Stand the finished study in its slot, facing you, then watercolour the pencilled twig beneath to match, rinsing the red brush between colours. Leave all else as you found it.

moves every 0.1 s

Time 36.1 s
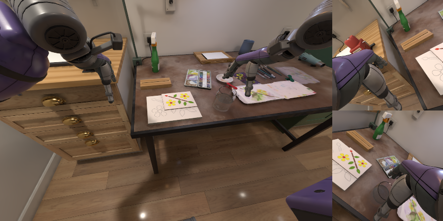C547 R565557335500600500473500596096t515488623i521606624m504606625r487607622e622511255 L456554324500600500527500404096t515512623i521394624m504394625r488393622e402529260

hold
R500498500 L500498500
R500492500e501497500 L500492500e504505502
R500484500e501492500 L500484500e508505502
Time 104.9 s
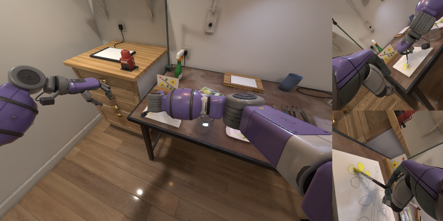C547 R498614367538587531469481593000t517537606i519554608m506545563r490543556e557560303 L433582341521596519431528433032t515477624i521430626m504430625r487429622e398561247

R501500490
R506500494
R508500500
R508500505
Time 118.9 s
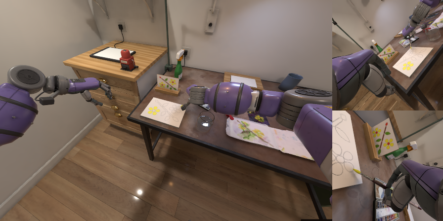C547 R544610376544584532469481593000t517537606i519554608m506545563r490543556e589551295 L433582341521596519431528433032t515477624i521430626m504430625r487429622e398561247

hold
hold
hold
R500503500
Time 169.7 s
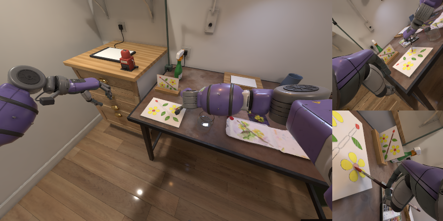C547 R536613373546583532466483593000t518537606i519554608m506545563r490543556e584550298 L433582341521596519431528433032t515477624i521430626m504430625r487429622e398561247

R497500509
R501500507
R504500504
R505500499
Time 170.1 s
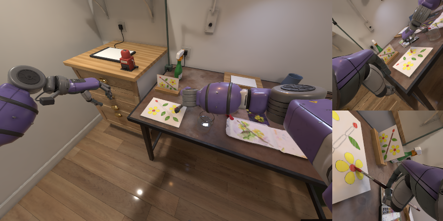C547 R537613375546583532466484593000t517537606i519554608m506545563r490543556e583550299 L433582341521596519431528433032t515477624i521430626m504430625r487429622e398561247

R504500496
R501500495
R499500496
R498495497e501495501
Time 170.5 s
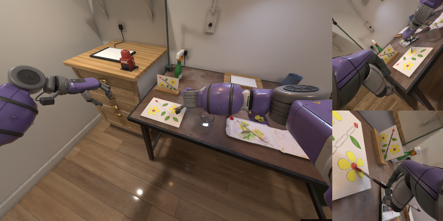C547 R537612373546583532466483593000t518537606i519554608m506545563r490543556e584550298 L433582341521596519431528433032t515477624i521430626m504430625r487429622e398561247

R498490499e501492502
R499484500
R499483500
R499488500
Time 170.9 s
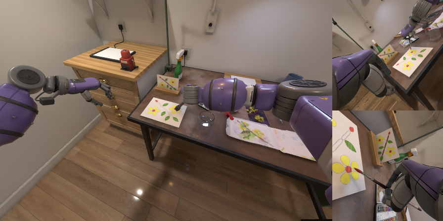C547 R536606373546583532466483593000t518537606i519554608m506545563r490543556e585546299 L433582341521596519431528433032t515477624i521430626m504430625r487429622e398561247

hold
hold
hold
R500500500
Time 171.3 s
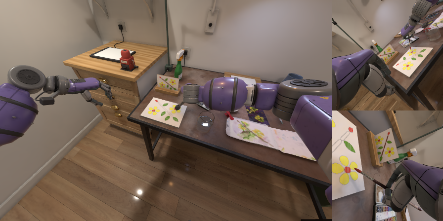C547 R536606373546583532466483593000t518537606i519554608m506545563r490543556e585546299 L433582341521596519431528433032t515477624i521430626m504430625r487429622e398561247

R501494500
R501482499500499499500
R504472496498498495500
R508467492494497490500
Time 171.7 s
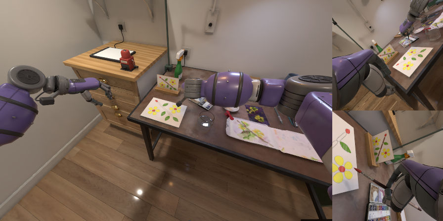C547 R538598372549581531463487592000t518537606i519554608m506545563r490543556e587543299 L433582341521596519431528433032t515477624i521430626m504430625r487429622e398561247

R511467489491496486500
R513468487490494483500e504477501
R516472483490494481500e505478500
R519475479490494481500e508482497
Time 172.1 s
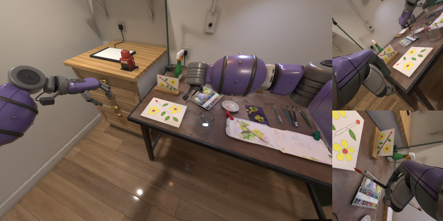C547 R544585365566571525455510589000t518537606i519554608m506545563r490543556e589534299 L433582341521596519431528433032t515477624i521430626m504430625r487429622e398561247

R524482474490494483500e512487493
R530487470491495485500e520488487
R530495470493497488500
R526500473495498491500
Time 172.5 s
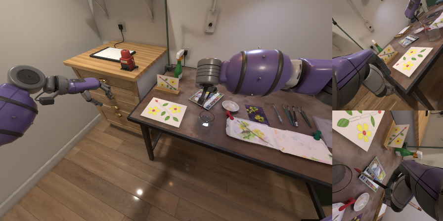C547 R555580354576560523453527584000t518537606i519554608m506545563r490543556e597530294 L433582341521596519431528433032t515477624i521430626m504430625r487429622e398561247

R519509479497499494500
R510521484
R502531489499500499500
R496536492
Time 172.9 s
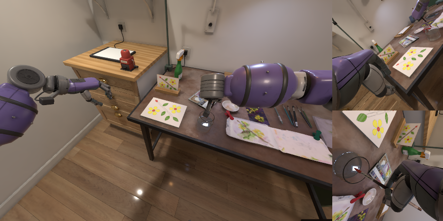C547 R560589347579557522454532582000t518537606i519554608m506545563r490543556e601533290 L433582341521596519431528433032t515477624i521430626m504430625r487429622e398561247

R495535494
R495533494e492511505
R500522494500500500500
R508507494
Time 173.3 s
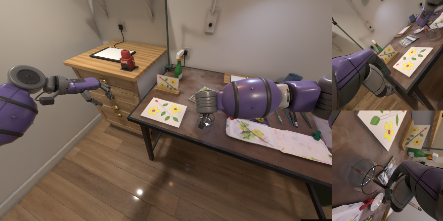C547 R559600344579557522454533582000t518537606i519554608m506545563r490543556e598538292 L433582341521596519431528433032t515477624i521430626m504430625r487429622e398561247

R509495499
R501490507
R491494511
R485502509
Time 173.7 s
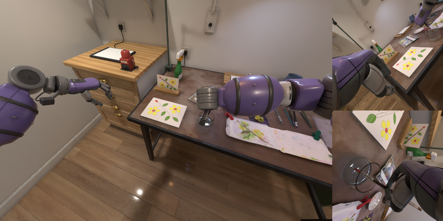C547 R558598347579557522454533582000t518537606i519554608m506545563r490543556e599537292 L433582341521596519431528433032t515477624i521430626m504430625r487429622e398561247

R489507502
R500509493
R510505489
R515498490
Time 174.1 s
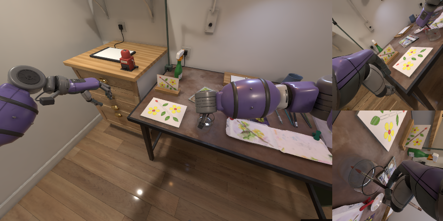C547 R559600344579557522454533582000t518537606i519554608m506545563r490543556e598538292 L433582341521596519431528433032t515477624i521430626m504430625r487429622e398561247

R510493498
R501491507
R491495511
R485502509
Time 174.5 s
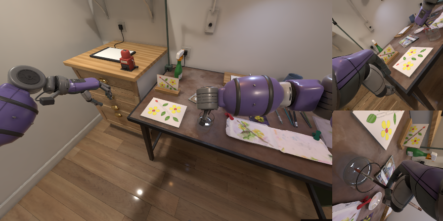C547 R558598347579557522454533582000t518537606i519554608m506545563r490543556e599537292 L433582341521596519431528433032t515477624i521430626m504430625r487429622e398561247

R489507502
R500508493e500501500
R510505489e508498494
R515498491
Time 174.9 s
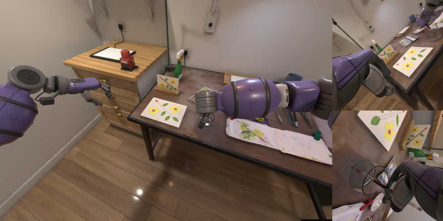C547 R559600344579557522454533582000t518537606i519554608m506545563r490543556e598538292 L433582341521596519431528433032t515477624i521430626m504430625r487429622e398561247

R510493498
R500491507t502511495
R491495511
R486502509
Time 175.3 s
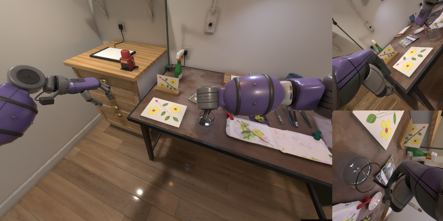C547 R559597346579557522454533582000t518537606i519554608m506545563r490543556e599536292 L433581341521596519431528433032t515477624i521430626m504430625r487429622e398561247

R489498506
R499483503
R507468502
R511460503
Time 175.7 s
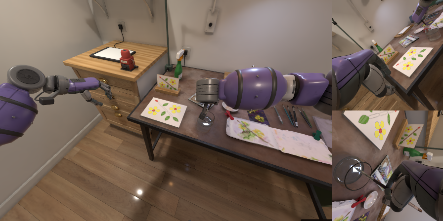C547 R558589348579557522454533582000t518537606i519554608m506545563r490543556e598535292 L433581341521596519431528433032t515477624i521430626m504430625r487429622e398561247

R513463506500500501500e511484491
R517470513501501502500e512485490
R523483522502502504500
R530496533502502507500
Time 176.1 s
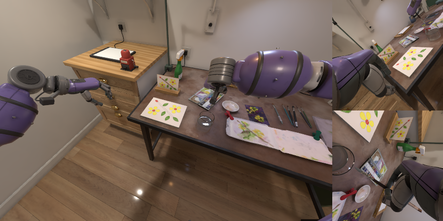C547 R566579355577560522454529584000t518537606i519554608m506545563r490543556e604529288 L433582341521596519431528433032t515477624i521430626m504430625r487429622e398561247

R534505541503502509500
R538513545504503510500
R537519544504503510500
R537525545504503510500
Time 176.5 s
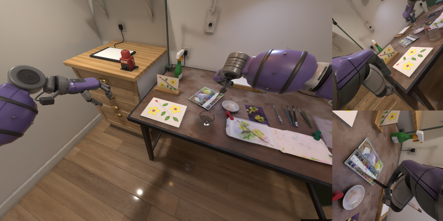C547 R582585374569569521454519587000t518537606i519554608m506545563r490543556e606531285 L433582341521596519431528433032t515477624i521430626m504430625r487429622e398561247

R535527544505502510500e493507507
R535528543505502509500
R534528540504502509500
R528530535503502508500
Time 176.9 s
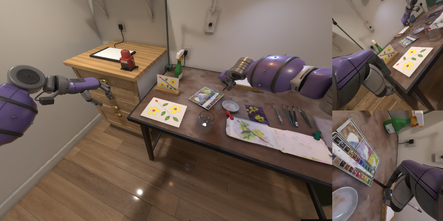C547 R596596391560577522456508589000t518537606i519554608m506545563r490543556e601535290 L433581341520596519431528433032t515477624i521430626m504430625r487429622e398561247

R521530526503501506500
R510528514
R503521505
R500511501
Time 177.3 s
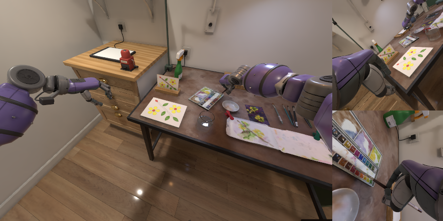C547 R600606396557578524456505590000t518537606i519554608m506545563r490543556e594541294 L433582341520596519431528433032t515477624i521430626m504430625r487429622e398561247

hold
hold
R500501500
R500502500
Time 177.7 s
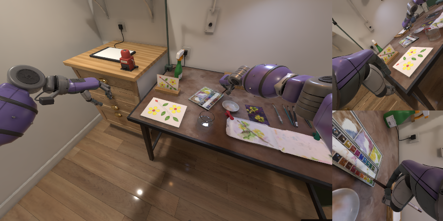C547 R600607396557578524456505590000t518537606i519554608m506545563r490543556e594541294 L433582341521596519431528433032t515477624i521430626m504430625r487429622e398561247

R500505498
R500509495
R500509496500500501500
R501507499
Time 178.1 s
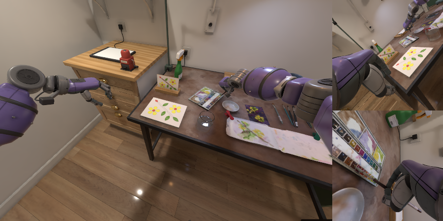C547 R600610395557579524456504590000t519537606i519554608m506545563r490543556e595542294 L433582341521596519431528433032t515477624i521430626m504430625r487429622e398561247

R501505501
R501504500
R500502500
R500501500
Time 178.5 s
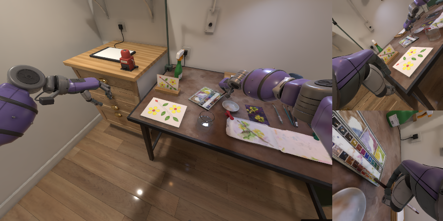C547 R600611395557579524456504590000t519537606i519554608m506545563r490543556e594543294 L433582341521596519431528433032t515477624i521430626m504430625r487429622e398561247

hold
hold
hold
R500498500
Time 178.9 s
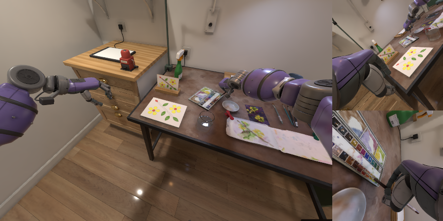C547 R600611395557579524456504590000t519537606i519554608m506545563r490543556e594543294 L433582341521596519431528433032t515477624i521430626m504430625r487429622e398561247

R500488500
R499477499
R492473496e510484495
R481476493500498501500
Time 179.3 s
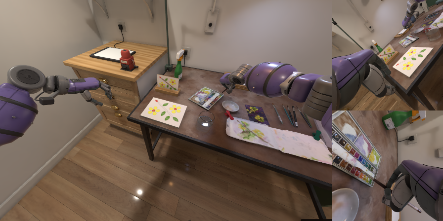C547 R598603394557579524456504590000t519537606i519554608m506545563r490543556e597540293 L433582341521596519431528433032t515477624i521430626m504430625r487429622e398561247

R467486488499497501500
R456496483498496502500
R447500480498494503500
R444502478498494503500
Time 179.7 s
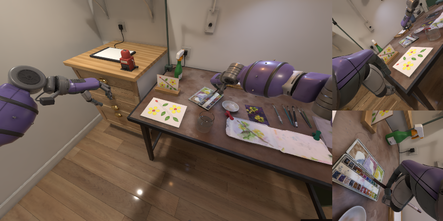C547 R578601387552581527449504586000t519537606i519554608m506545563r490543556e600538291 L433582341521596519431528433032t515477624i521430626m504430625r487429622e398561247

R442502478498494503500e496498504
R443502478498494503500
R442502478498494503500
R442502477498494503500t499511495i503487489
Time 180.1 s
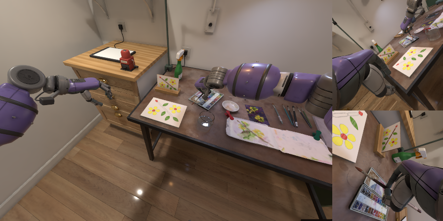C547 R554601378546584529442504581000t519537606i519554608m506545563r490543556e597538293 L433582341521596519431528433032t515477624i521430626m504430625r487429622e398561247

R443502478498494503500
R445502479498494503500e481502513
R452506482498495502500
R462511485499496502500
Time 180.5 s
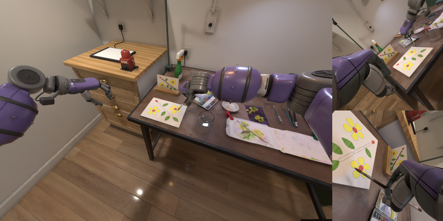C547 R532603370541586530436504576000t518537606i519554608m506545563r490543556e590540298 L433582341521596519431528433032t515477624i521430626m504430625r487429622e398561247

R478518491
R489520496
R496514499500499500500
R499506499
